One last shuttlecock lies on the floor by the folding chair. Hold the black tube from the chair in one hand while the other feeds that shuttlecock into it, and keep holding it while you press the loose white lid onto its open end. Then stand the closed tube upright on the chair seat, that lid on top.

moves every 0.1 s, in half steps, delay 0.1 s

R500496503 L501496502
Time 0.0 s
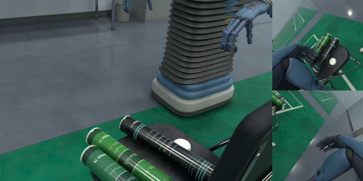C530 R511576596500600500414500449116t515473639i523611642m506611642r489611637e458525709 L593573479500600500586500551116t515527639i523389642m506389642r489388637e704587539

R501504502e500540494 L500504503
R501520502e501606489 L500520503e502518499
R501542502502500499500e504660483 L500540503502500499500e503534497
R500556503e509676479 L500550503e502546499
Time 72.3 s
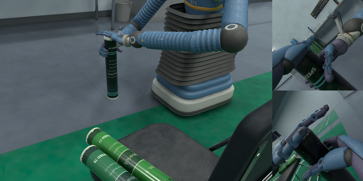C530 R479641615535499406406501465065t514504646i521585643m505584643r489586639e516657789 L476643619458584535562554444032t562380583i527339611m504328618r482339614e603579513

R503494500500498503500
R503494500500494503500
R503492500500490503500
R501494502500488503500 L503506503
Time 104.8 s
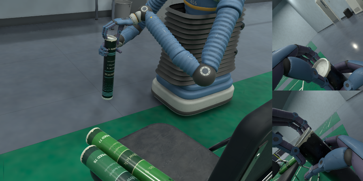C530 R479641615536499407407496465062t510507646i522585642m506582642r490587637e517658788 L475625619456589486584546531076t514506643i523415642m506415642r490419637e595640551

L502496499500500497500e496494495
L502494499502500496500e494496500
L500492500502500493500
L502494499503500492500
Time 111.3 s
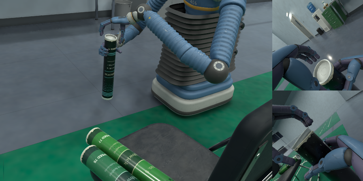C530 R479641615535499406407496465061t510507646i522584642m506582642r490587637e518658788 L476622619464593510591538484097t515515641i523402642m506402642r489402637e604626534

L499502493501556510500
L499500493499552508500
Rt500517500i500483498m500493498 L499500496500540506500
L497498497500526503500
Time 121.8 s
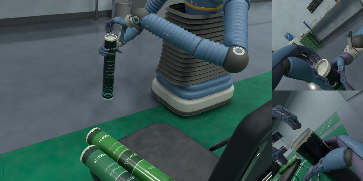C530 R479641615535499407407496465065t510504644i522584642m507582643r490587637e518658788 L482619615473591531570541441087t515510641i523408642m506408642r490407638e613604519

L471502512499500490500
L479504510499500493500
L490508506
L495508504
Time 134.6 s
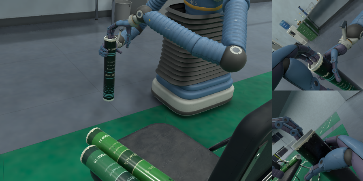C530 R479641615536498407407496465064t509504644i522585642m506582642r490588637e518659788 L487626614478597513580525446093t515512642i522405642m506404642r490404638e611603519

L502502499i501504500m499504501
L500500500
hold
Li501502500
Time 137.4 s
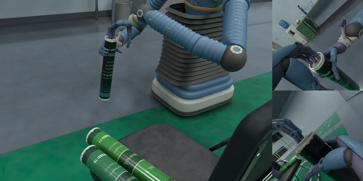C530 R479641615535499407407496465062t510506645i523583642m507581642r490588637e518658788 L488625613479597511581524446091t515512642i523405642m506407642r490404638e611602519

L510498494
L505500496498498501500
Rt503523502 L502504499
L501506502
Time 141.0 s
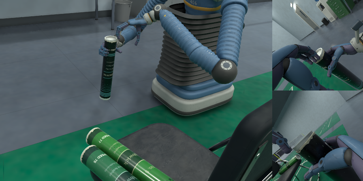C530 R479641615535499406407496465061t511506645i522583642m506580642r490586637e518658788 L498625621467594497594534503091t515512642i523406642m506405642r490404638e610624531

L501498502
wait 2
Rt501520501
hold
L502496499
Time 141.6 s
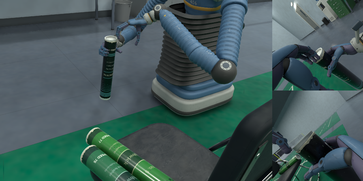C530 R479641615535499406407496465061t511506645i522583642m506580642r490586637e518658788 L499625621467594496594533504092t515512642i523406642m506405642r490404638e610625532

hold
hold
hold
Rt500523501i499481498m500494499r501494499 L500494500
L499492498499502498500
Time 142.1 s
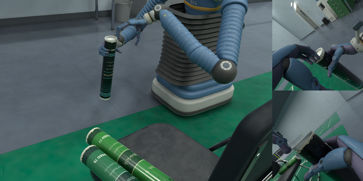C530 R479641615535499406407496465061t510506645i522583642m506580642r490586637e518658788 L499625620467594496594533504092t515512642i523406642m506405642r490404638e610625531

L495488497499508498500
Rt502523501 L486486493500514497500
L478486490502518496500e500468479
L474490488503522495500e500462476
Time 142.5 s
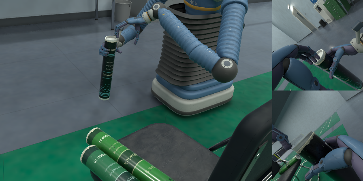C530 R479641615535499406407496465061t509506645i522583642m506580642r490586637e518658788 L496623619468595498595532497092t515512642i523406642m506405642r490404638e610622530

L473492487503524495500
L473492487503524495500
L475498490502520496500
L482506492500514497500
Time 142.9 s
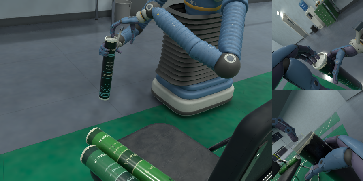C530 R479641615535499406407496465061t509506645i522583642m506580642r490586637e518659788 L490622617473596505594528481092t515512642i523406642m506405642r490404638e609614525

L490512495502508499500
L496516498
L500516500
L500514503
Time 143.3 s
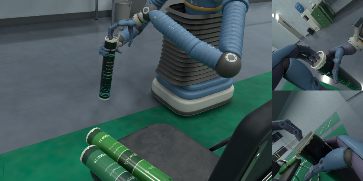C530 R479641615535499406407496465061t509506645i522583642m506580642r490586637e518659788 L489626616474596507593527476092t515512642i523406642m506405642r490404638e610613524

L501512502i500499501m500500501
Rt504524502 L501516502
L500518500m500500501
L500520500
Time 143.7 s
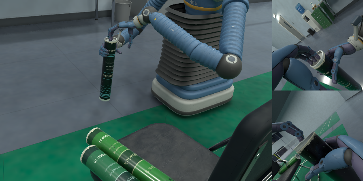C530 R479642615535499407407497465060t508507645i521583642m505580642r490587637e518659788 L488628616473596507593528476093t515512642i523404642m506404642r490404638e611615525

L500520500i500501500r499501500
L500520500r499502500
Rt507524501i501480497m500493497r500495500 Li500502500m500502501
hold
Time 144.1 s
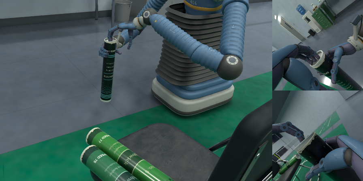C530 R479642615536498407407497465059t508508646i520584642m505580642r490587637e518659788 L488630616471595508592530476093t515512642i523404642m506403641r490403637e612616525

Li500503501m500503502
Lr499503500
hold
Li500504501m500504503
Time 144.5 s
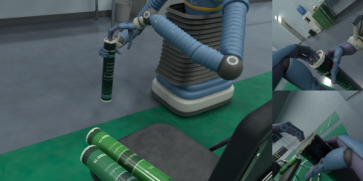C530 R479642615536498407407497464059t508508645i521583641m505580642r489587638e518659788 L488629616471595508592531476093t515512642i523404642m506404641r490404637e613616525

hold
Rt507522501i501482497m501494498 L500510500m500504502r499503500
L502506499i500504500m500504502
Rt507520501i501482498 L503496500m500504502
Ri501483498 L503486500e482484497
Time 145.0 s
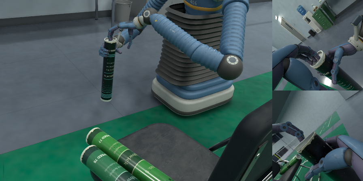C530 R479641615536498407407497464060t509507645i521584641m506580642r489587638e518659788 L488628616471595508592530476092t515512642i523405642m506405642r490404637e613616525

L501478502e480480496
Rt504521502m500495499r500496499 L500472503e478480495
Rt501520502 L494470505498500491500i500498500m500502500r500499500e467482499
L484468506497502490500m500498499
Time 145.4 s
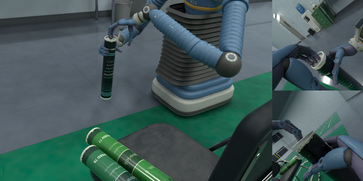C530 R480640615536498407407496465061t513506645i523584641m506580642r490586637e518658788 L488624616474596507593527476090t515513642i523408642m506408644r489406637e610612524

L470472508494504487500r501498500
L459478511492504481500i500499500m500498499
L454482513490504479500m500499499
Rt500518500i499483498 L456482514492504481500
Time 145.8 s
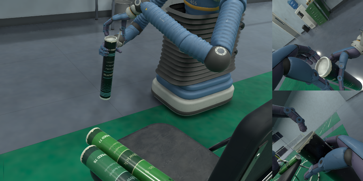C530 R479641615535499407407496465060t511507646i523584641m506580642r490586637e518658788 L481619618485599503595515473092t515512642i523406643m506406643r490405637e597607526

L467486510495504485500t500501500
L478488505497502490500
L491494502t500501498
hold
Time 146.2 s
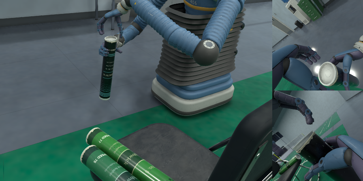C530 R479641615535499407407496465062t510505644i523584641m506581642r490586637e518658788 L475617619496600500596504471092t515513642i523406643m506405642r490404637e584602529

hold
R502496499
Lt500497503i500508500m500508500r500491500
Li502513500m500510501r500489499
L501496502t500497502m500509501r500490499
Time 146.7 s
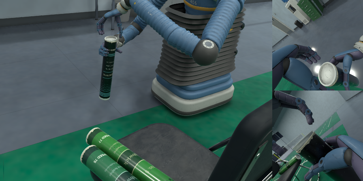C530 R479641615535499406407496465062t510505644i523584641m506581642r490586637e518658788 L475618619496600500596504471086t515511643i523410643m506410642r490399637e583602529

Lt500497501i501510500m500508501r500494500
Lt500497501i500509501m500509501r500496501
L502496499t501497500i499508500m500509500r500496501
Lt501493501i499509500m500509500
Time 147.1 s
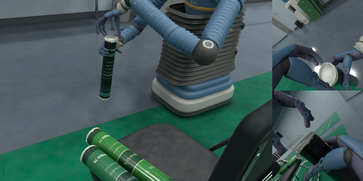C530 R479641615535499407407496465062t510505644i523584641m506581642r490586637e518658788 L475618620496600500596504471069t515507645i525424643m506422644r490390637e583602530

Lt501492500i499509499m500510499
Lt501490500i499509499m500510499
Lt501491500m500508499
Lt501490499
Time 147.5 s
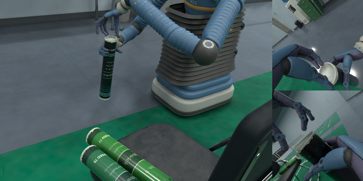C530 R479641615535499407407496465062t510505644i523584641m506581642r490586637e518658788 L475617619496600500596504471048t517498645i523436642m506434643r490388638e583602529

Lt501489499
Lt502487500
hold
L500496500500498500500
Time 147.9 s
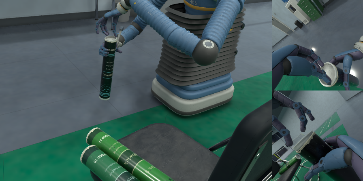C530 R479641615535499407407496465062t510505644i523584641m506581642r490586637e518658788 L475617619496600500596504471031t518483645i523437642m506437642r490388638e583602529

L500498500500494497500
L500498500502488496500
L499500498503484495500
L499500498503482492500
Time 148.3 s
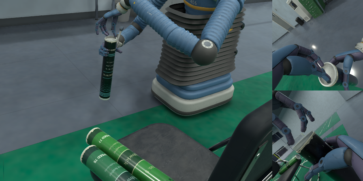C530 R479641615535499406407496465062t510505644i523584641m506581642r490586637e518658788 L475618619498600500597502477029t519481645i523437642m506437642r490388638e582602530

L499500498502482490500
L497498500502482493500e485498507
Rt502521502m500495498r501496500 L496498498502480493500
L497500497503480492500
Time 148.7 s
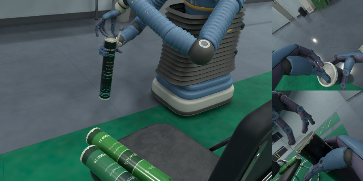C530 R479641615535499407407496465062t510505644i523584641m506581642r490586637e518658788 L475618619504600503599497490029t519481645i523437642m506437642r490388638e579602532

L499500498503482492500
L500500500502486493500
L500498500502490496500
hold
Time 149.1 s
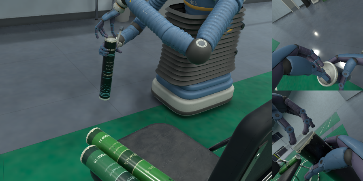C530 R479641615535499406407496465062t510506645i523584641m506581642r490586638e518659788 L474619619509599506600491503029t519481645i523437642m506437642r490388638e577602533

L502496499500498500500
hold
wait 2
L502500499
L502502499499500498500
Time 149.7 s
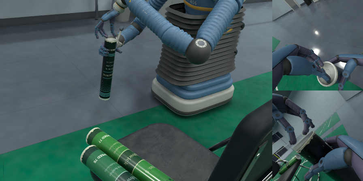C530 R479641615535499406407496465062t510506645i523584641m506581642r490586638e518658788 L474619619509599506599491504029t519481645i523437642m506437642r490388638e576602534

L502506499
L502508499
L503510500
L503508500
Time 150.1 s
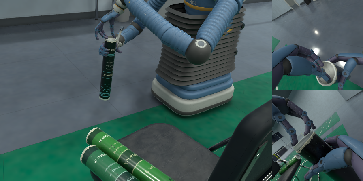C530 R479641615535499407407496465062t510506645i523584641m506581642r490586638e518658788 L474621619510599506599490504029t519481645i523437642m506437642r490388638e577603534

L503506500t500499500m500499500
L503506500t500497500m500498501
Lt500495500m500497502
Lt500494500m500496503
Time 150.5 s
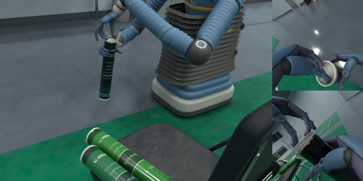C530 R479641615535499406407496465061t508506645i522584641m506581642r490587638e518659788 L474622619510599506599490504029t519481645i523437642m506438641r490388638e577604534

Rt504521502i499483498m500494498
Lt500501500
Lt500504500m500497503
L503502500
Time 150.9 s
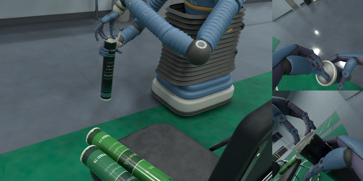C530 R479641615535498407407497465060t510507645i521584641m506581642r490586638e518659788 L474622619509599506599491504024t519476645i523437642m506437642r490388638e577604534

L503498500t500503500m500498502
L506496500m500499502
L507496499t500503500m500499501
L507500499
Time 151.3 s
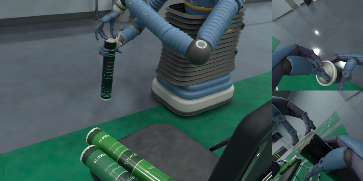C530 R480641615535498407407496465060t510507645i522584641m506581642r490586638e518659788 L474621619509599506599491504027t519479645i523437642m506436643r490388638e577603534

L507506502m500500499
L505508503500500497500m500501498
L504508502
hold
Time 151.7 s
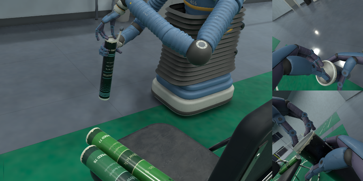C530 R480641615535499406407496465060t509507645i522583641m506581641r490586638e518659788 L475622619510599506599490504026t519479645i523437642m506438641r490388638e577604534

Lt500502499m501498502
hold
hold
L503496500t500503500m499498502
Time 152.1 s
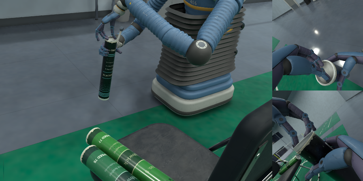C530 R480641615535499406406496465060t508507645i522584641m506581641r490586638e518659788 L475622619510599506599490504026t519478645i523437642m507438641r490388638e577604534

Rt505520502 L503488500t499505500
L501480502500506500500t499508500m498498502
L501474502501512502500t499510499
L501476502503522500500t500511499e502486493
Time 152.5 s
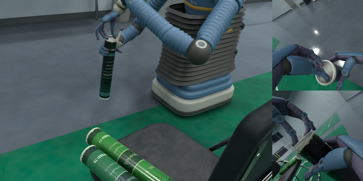C530 R479640615535499406407495465059t511508646i522583641m506580641r491586638e518659788 L475620619510599505599490503026t518478645i523437642m505437643r490388638e577603534

Rt501518501i499482498m500494499r499496499 L501484504501532502500t501500500m501500499e503488492
L501492507501538502500t501495500m501501499e505496493
L502498509501542502500m501501499e506502498
L501496507503542503500t500496500e504500499
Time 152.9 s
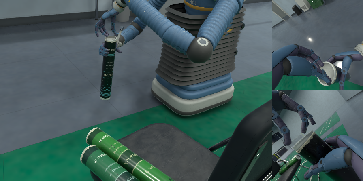C530 R479641615535499406407496465058t511509646i522583641m506580642r490585637e518659788 L475618620511599504598490481033t519485645i523437642m505436642r490388638e577600532

L502494509504542502500
Rt500517500r500496500 L502498509503544500500
L501498507501544502500
L501496507503542503500
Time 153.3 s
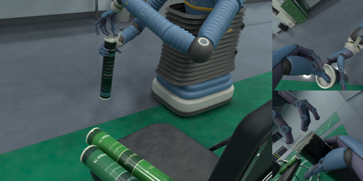C530 R479641615535499406407496465059t511508646i522583641m506580642r490585637e518658788 L475618622511599502586492450028t519480645i523437642m506437642r490388638e578600532

L502496509503542503500
L502498509501544502500
L502498509503544500500
L504496507503542500500
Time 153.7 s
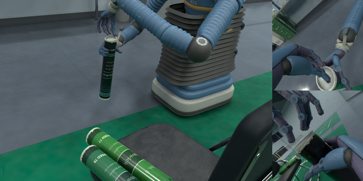C530 R479641615535499406407496465061t509506645i522583641m506580642r490586638e518658788 L475618623509600500566494425028t519480645i523437642m506437642r490388638e576600533

L504496507501542502500
L501496507501544502500
L502498509501544502500
L502498509501542502500e476498515
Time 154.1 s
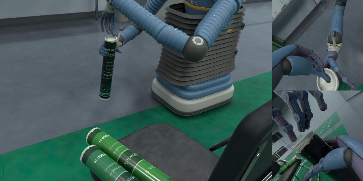C530 R479641615535499406407496465061t509506645i522583641m506580642r490586638e518658788 L475618625508600498539495408028t519480645i523437642m506437642r490388638e572600536

L502496509501542502500e476496515
L502496506501540502500
L502498506501538502500
L501498504501530502500
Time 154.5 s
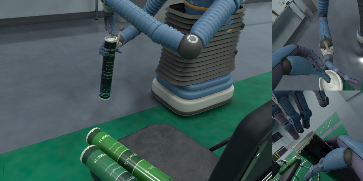C530 R479641615535499406407496465061t509506645i522583641m506580642r490586638e518659788 L475618626505600497508497400028t519480645i523437642m506437642r490388638e567599539

L501496504500520500500
L503496500
L503496500500502500500
hold
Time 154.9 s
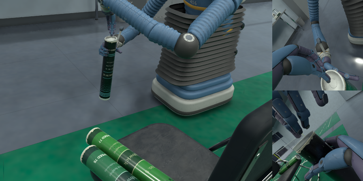C530 R479641615535499407407496465061t509506645i522583641m506580642r490586638e518659788 L475618627504600497492497400028t519480645i523437642m506437642r490388638e564599541

hold
L502500499
L502502499
L503506500502500499500
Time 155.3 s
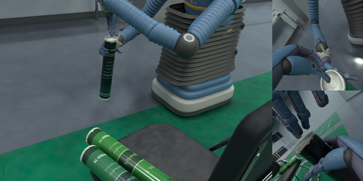C530 R479641615535499406407496465061t509506645i522583641m506580642r490586638e518659788 L475618627504600497492497400028t519480645i523437642m506437642r490388638e564599541

L503510500
Rt503520502i499483498m500495499 L502512499503500500500
L500510500503500500500
L501506502
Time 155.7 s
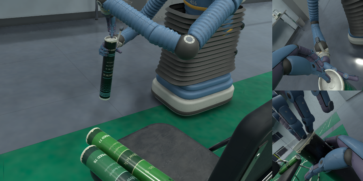C530 R479641615535499407407496465060t510507646i522583641m506580642r490586638e518659788 L475621627505600499492499400028t519480645i523437642m506437642r490388638e565601541

L503504500502500499500
L502500499
hold
hold
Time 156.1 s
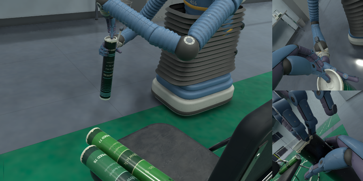C530 R479641615535499406407496465059t510508646i522583641m506580642r490586638e518659788 L475622627506600499492500400028t519480645i523437642m506437642r490388638e565602542

Lt500501500
Rt501518501 Li501504501m500504501
Lt501497500i501509497m500508496
Lt502483500m500508496
Lt502484500i499508497m500508496
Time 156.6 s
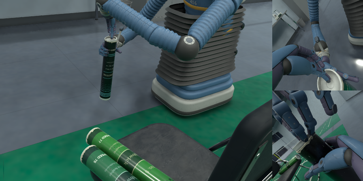C530 R479641615535499407407496465059t510508646i522583641m506580642r490586638e518659788 L475622627506600499492500400020t519479645i524444640m506443640r490388638e565602542

Li498508497m500508496
Li498508497m500508496
Li498508496m500507495
Li498508496m499507495
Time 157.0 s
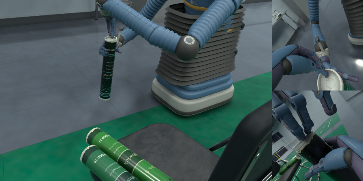C530 R479641615535499407407496465059t510508646i522583641m506580642r490586638e518659788 L475622627506600499492500400001t520468645i522451637m506451636r490388638e565602542

Li498507496
Li499507496
Lt501494500m500505497
hold
